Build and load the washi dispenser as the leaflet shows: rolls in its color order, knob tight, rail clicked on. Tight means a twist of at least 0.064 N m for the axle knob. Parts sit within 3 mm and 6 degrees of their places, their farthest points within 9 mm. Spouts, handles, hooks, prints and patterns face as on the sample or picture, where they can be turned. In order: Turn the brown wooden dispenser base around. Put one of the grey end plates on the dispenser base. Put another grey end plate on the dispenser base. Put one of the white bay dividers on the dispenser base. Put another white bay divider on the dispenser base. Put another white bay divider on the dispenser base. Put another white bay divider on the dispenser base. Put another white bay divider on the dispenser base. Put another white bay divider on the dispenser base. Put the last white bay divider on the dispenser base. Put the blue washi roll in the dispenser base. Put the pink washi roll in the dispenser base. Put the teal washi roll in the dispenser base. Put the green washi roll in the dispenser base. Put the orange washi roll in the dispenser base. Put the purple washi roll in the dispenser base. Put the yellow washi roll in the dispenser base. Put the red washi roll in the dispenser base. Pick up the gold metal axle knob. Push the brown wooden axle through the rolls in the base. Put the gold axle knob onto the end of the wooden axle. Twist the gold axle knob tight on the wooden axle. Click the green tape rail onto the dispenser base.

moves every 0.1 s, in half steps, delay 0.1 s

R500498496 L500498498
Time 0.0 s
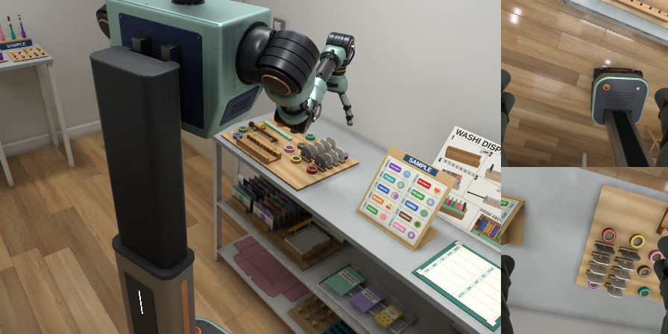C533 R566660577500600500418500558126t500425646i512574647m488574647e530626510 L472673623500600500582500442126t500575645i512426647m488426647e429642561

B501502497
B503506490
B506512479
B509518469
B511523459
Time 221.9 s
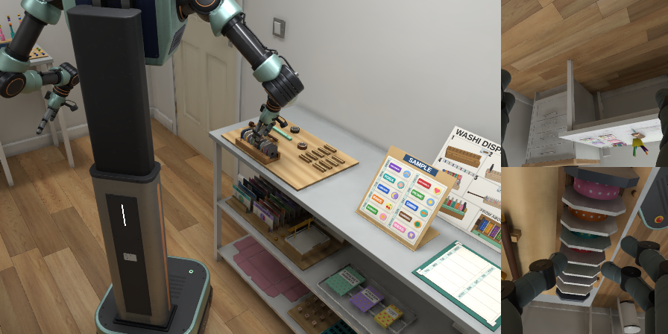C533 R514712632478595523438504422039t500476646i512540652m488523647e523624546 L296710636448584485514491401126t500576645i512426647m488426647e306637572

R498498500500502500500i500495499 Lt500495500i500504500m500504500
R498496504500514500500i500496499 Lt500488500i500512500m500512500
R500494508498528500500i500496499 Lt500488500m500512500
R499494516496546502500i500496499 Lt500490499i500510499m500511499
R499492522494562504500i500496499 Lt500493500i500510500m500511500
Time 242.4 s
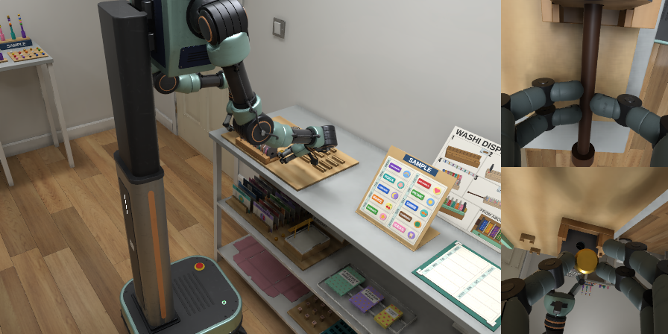C533 R536716605449564558440521423021t500483647i512525647m488518647e502650533 L486726667501600498422500437005t500513629i512491630m488491630e419653626

L505498490
L513498481
L517498477
L517498479
L515498477
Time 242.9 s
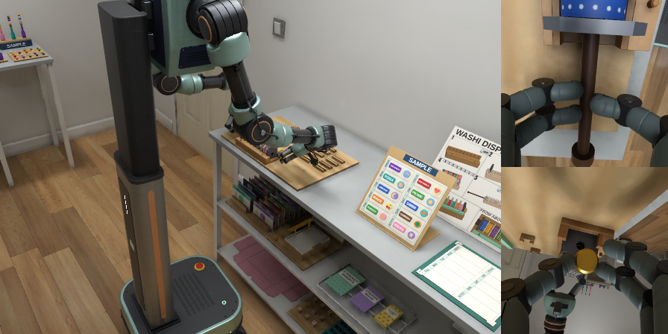C533 R536716605449564558440521423021t500483647i512525647m488518647e502650533 L489727664501600498422500437005t500513629i512491630m488491630e421653624

L513498479
L507498488
hold
L498498498
L498498498
hold
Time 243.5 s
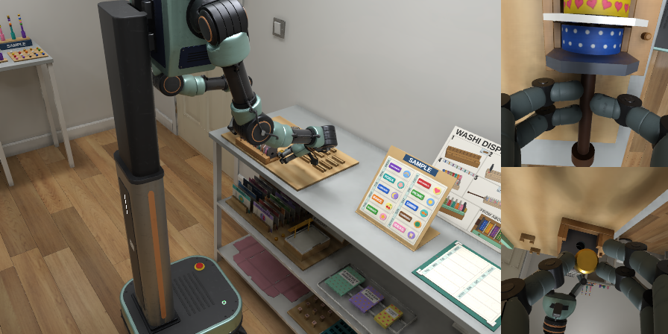C533 R536716605449564558440521423021t500483647i512525647m488518647e502650533 L492726660501600498422500437005t500513629i512491630m488491630e424653621

Lt500495498i500506496m500504498
Lt500498499i500502499m500502499
Lt500501500i500499500m500499500
Lt500502500i500498500m500498500
Lt500504500i500496500m500496500
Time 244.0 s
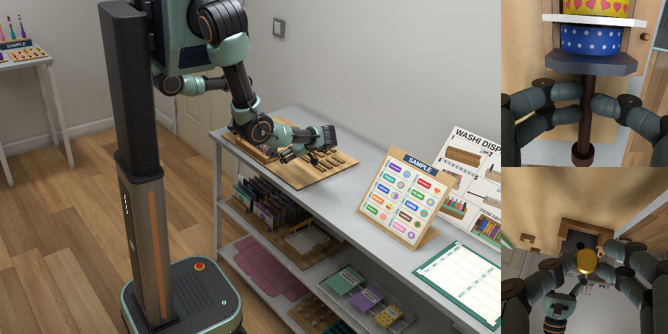C533 R536716605449564558440521423021t500483647i512525647m488518647e502650533 L492726660501600498422500437006t500514630i512491631m488490630e424653621

Lt500505500i500495500m500495500
Lt500507500i500490500m500490500
hold
hold
hold
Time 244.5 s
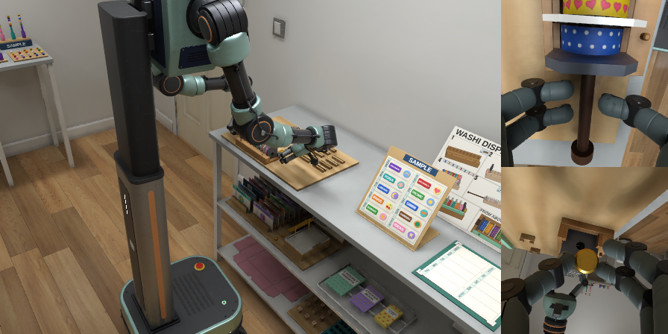C533 R536716605449564558440521423021t500483647i512525647m488518647e502650533 L492726660502600498422500437022t500521630i512482630m488482630e424653621

hold
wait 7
L498494500
L498478500
L492462506498496498500
L472460532487478491500
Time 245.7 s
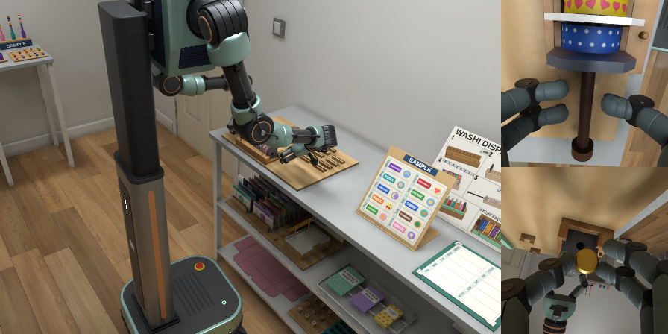C533 R536716605449564558440521423021t500483647i512525647m488518647e502650533 L492725661502600498422500437026t500522630i512479631m488479630e424653620

L447468559475460485500
L432480574469450482500
L430492576469446480500
L445500559475456483500
L466500538483472489500
